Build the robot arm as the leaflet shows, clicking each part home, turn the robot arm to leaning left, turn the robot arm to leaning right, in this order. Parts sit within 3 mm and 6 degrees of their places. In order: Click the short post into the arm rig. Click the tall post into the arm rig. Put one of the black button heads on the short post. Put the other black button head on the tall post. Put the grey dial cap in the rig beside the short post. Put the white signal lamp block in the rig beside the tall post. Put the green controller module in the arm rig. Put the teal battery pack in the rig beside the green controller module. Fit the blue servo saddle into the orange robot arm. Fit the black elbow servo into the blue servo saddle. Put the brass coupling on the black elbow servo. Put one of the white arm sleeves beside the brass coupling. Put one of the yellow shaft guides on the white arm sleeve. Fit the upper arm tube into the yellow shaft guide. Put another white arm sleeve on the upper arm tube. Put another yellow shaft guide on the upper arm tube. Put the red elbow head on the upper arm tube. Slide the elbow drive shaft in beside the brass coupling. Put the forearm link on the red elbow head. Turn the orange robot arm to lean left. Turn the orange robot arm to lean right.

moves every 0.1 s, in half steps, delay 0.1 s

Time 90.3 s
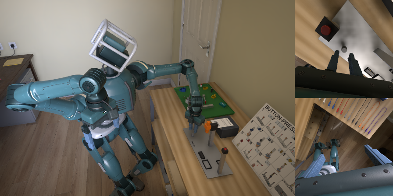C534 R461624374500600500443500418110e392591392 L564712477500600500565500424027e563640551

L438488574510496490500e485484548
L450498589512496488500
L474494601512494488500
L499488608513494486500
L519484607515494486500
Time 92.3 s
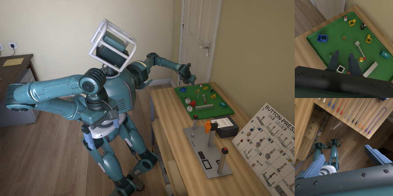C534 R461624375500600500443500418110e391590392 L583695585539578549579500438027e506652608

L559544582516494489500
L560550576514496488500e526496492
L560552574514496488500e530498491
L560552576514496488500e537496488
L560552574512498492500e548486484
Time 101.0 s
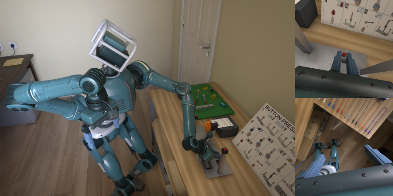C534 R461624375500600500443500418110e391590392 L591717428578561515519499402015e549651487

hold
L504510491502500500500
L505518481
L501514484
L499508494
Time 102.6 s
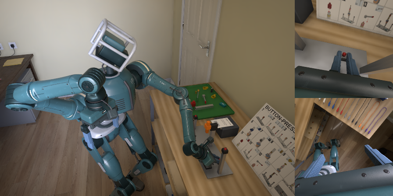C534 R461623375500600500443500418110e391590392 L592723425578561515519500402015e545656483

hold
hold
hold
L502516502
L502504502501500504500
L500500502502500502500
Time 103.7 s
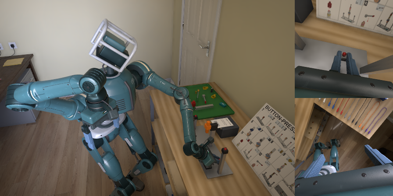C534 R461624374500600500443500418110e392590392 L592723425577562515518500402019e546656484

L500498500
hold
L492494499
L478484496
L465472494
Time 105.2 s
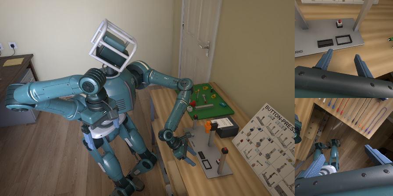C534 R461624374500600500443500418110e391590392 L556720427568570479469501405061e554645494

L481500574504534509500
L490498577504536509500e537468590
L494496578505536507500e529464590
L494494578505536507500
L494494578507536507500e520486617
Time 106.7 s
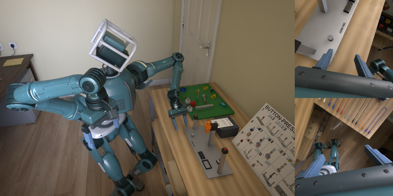C534 R461624374500600500443500418110e391591392 L550716482520584449407500463061e551642578

hold
hold
L498500534504514501500e466510545
L496496568508530501500e430522585
L494492580508536501500
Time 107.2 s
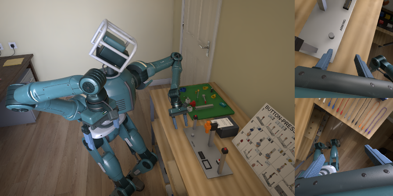C534 R461624374500600500443500418110e392591392 L549716487516585450405500470061e549642581

L494494578510536502500
L494496576510536502500e425516558
L494494576510538500500e431510547
L494494580510538500500e432508541
L494496580510538500500e437508533
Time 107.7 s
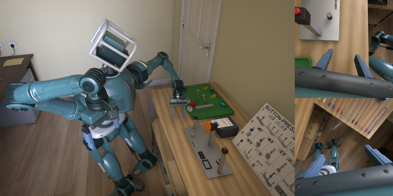C534 R461624375500600500443500418110e391590392 L547714510497589455400500507061e522648603

L494494578509538497500
L496494579511538498500
L500496577511536498500
L506498580511536498500
L512500581509534497500
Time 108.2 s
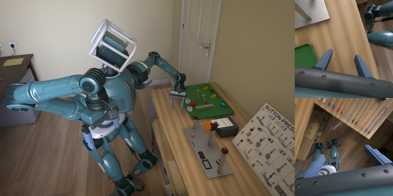C534 R461624375500600500443500418110e391590392 L546712529486592464407500537061e510649608

L521500585509530497500e472506507
L533502589507520497500
L544504593
L550506594e489502502
L555506591e504502499
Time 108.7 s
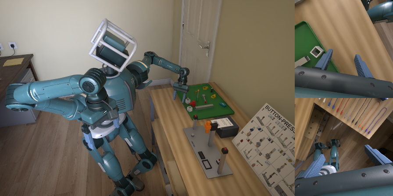C534 R461624375500600500443500418110e391590392 L556713557481594471416500554061e502650610

L559506590e515502497
L557506589e521498496
L556508587e530498493
L554506583e532500492
L545504567
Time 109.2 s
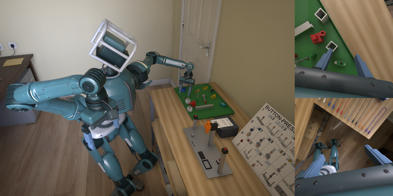C534 R461624375500600500443500418110e391591392 L569714579481594471416500554061e506649609

L532504548
L517504528
hold
hold
hold
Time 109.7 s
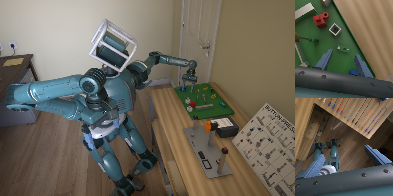C534 R461624375500600500443500418110e391590392 L575715588482594471416500554061e512649607

hold
L497522495
L494542491500500502500
L494544489
L496534489
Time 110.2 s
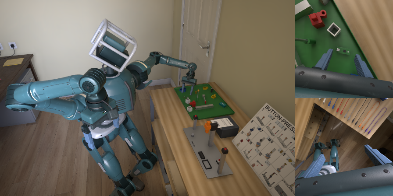C534 R461624375500600500443500418110e391590392 L574720586481594471416499554061e512649607

L496526491
L495520493e498508500
hold
L500502500
hold
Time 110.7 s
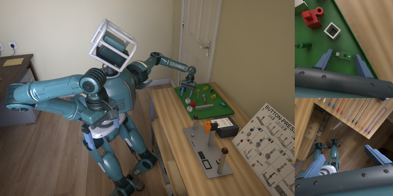C534 R461624375500600500443500418110e391590392 L573726585481594471416499554061e513650607

L500500500500500500460
L500500500500500500460
L500500500500500500460
L500500500500500500460
L500500500500500500490
L500500500500500500490
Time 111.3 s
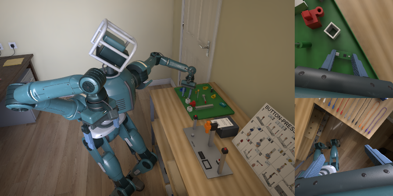C534 R461624375500600500443500418110e391590392 L573726585481594471416499554043e513650607

L500490500500500500490
L500470500
L500456500
L500452500
L500464500500500500500
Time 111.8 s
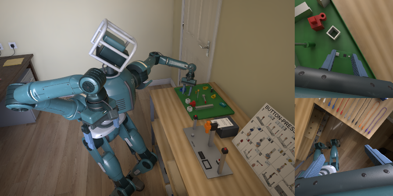C534 R461624375500600500443500418110e391590392 L573717585481594471416499554043e511649607

L500484500
hold
L500500500
hold
L502486500500494500500
L508462501500486500500
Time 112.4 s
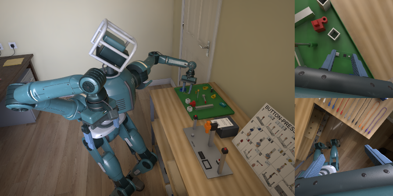C534 R461624375500600500443500418110e391590392 L573715585481594471416499554043e511649608

L512436502500480500500
L518414503500472500500e496504501
L517406495500468500500
L512406478500466500500
L505420450500466500500
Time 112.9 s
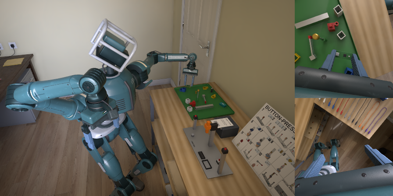C534 R461624375500600500443500418110e391590392 L577694584489594468405500531043e509648608

L495446424500466500500
L486472406498466500500e494508501
L482490397498466500500
L480498395498466500500
L478502395498466500500
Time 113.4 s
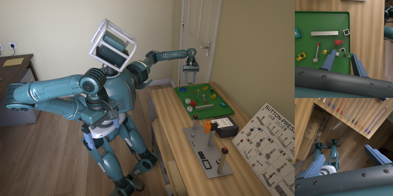C534 R461624375500600500443500418110e391590392 L575684564499594467400500503043e508649608

L480504397498466500500
L480504395498466500500e528498493
L480502397498466500500e541498485
L480502397498466502500
L480502397498466502500
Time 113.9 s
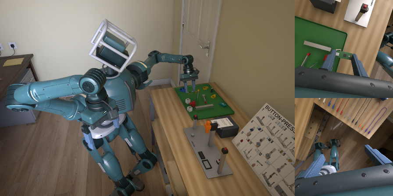C534 R461623375500600500443500418110e391590392 L569685533511594468405500467043e517647605

L478504396498466500500
L480502397498466500500
L480502397498466500500
L480502399498466500500
L480500399498466500500
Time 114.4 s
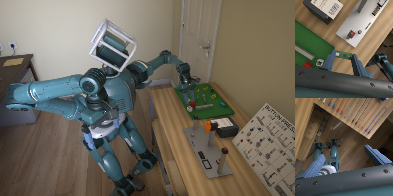C534 R461624375500600500443500418110e391590392 L564686504521594473420500439043e541642590

L480502399500466500500
L481502401500466502500e578482382
L480502399498466502500e565478376
L479502401498468500500e550480369
L479502401500468500500
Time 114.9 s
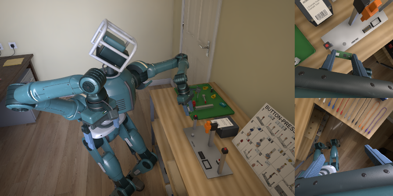C534 R461624375500600500443500418110e391590392 L559686476528594481443500418043e561637556

L480502399500466500500
L482504397500466500500
L483508400498468500500
L493522405498468500500
L505542414498466500500
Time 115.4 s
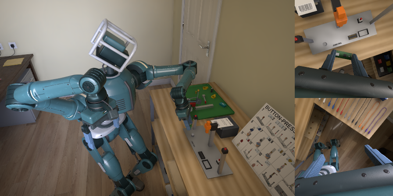C534 R461624375500600500443500418110e391590392 L554688449533594491472500404043e563637520

L522562435500468500500
L538580458500468500500e487536449
L549586478498468500500e491540472
L551588489498468500500e493546484
L545578496498472500500e493540484
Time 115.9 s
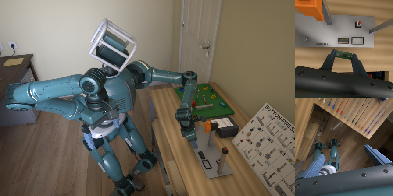C534 R461624375500600500443500418110e391590392 L563707435534594502504501400043e560647506

L537560498498478500500
L524538500500486500500
L510516500
hold
hold
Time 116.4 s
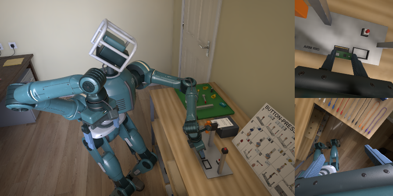C534 R461624375500600500443500418110e391590392 L569719435533594507518501402043e559652504

L507504507
L512508514
L512512514
L508512510
L504510503
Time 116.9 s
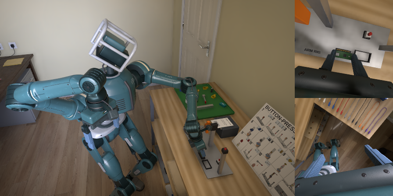C534 R461624375500600500443500418110e391590392 L571720437533594507518501402043e559653506

L500506500
L500504500
hold
hold
hold
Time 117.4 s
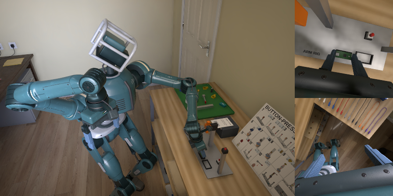C534 R461624375500600500443500418110e391590392 L572722437533594507518501402043e559653506

L498500500502500502500
L498502500
L498504498
L500506500
hold
L500504500
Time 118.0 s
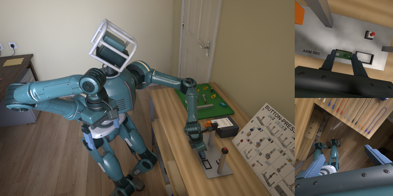C534 R461624375500600500443500418110e391590392 L571723437532594507518501402043e559654506

hold
L500502500
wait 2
L500506500
L500510500
L500512502
L500512502
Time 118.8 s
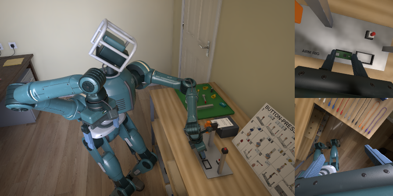C534 R461624375500600500443500418110e391590392 L571723437533594507518501402043e559654506

L500514502
L500516502
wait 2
L500516502
L500518502
hold
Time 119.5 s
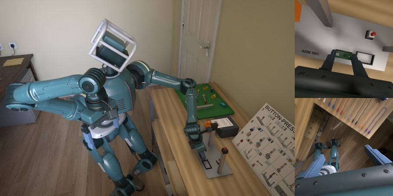C534 R461624375500600500443500418110e391590392 L571724437533594507518501402043e559654506

L500518502
hold
hold
L500508502
L500502502
L500500500
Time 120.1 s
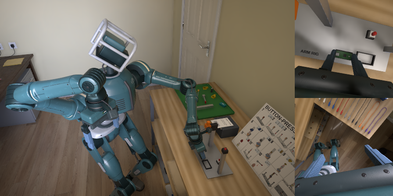C534 R461624375500600500443500418110e391590392 L571724437533594507518501402043e559655506

L500496500
hold
hold
L500496500500500500510
hold
hold
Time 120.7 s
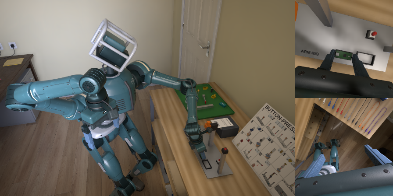C534 R461624375500600500443500418110e391590392 L572724437532594507518501402052e559655506

hold
L496492499
L490478498
L484460497
L480444496
L480436511
